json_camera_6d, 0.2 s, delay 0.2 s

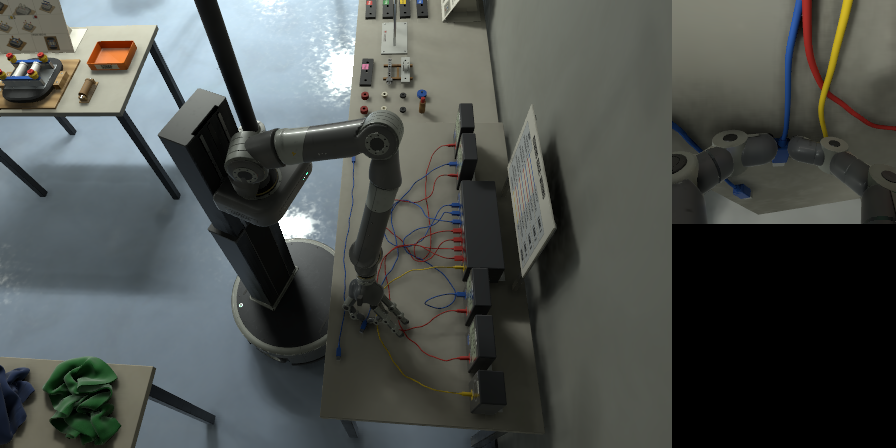R 100 323 1548, 4 84 54, 92 18 -34, 8, tips 0 -18 158, 30 125 157, 0 13 161, -30 125 157. Base. Camera 1507, -8 -51 -86
{"arm": {"position": [0.100, 0.323, 1.548], "rotation": [0.382, -0.507, 0.773, 0.924, 0.177, -0.340], "gripper": 0.008, "thumb": [0.000, -0.018, 0.158], "index": [0.030, 0.125, 0.157], "middle": [0.000, 0.013, 0.161], "ring": [-0.030, 0.125, 0.157]}, "base": [0.000, 0.000, 0.000]}

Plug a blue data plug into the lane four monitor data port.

{"arm": {"position": [0.100, 0.320, 1.544], "rotation": [0.382, -0.507, 0.773, 0.924, 0.177, -0.340], "gripper": 0.000, "thumb": [0.000, -0.013, 0.156], "index": [0.030, 0.120, 0.161], "middle": [0.000, 0.004, 0.156], "ring": [-0.030, 0.121, 0.161]}, "base": [0.000, 0.000, 0.000]}
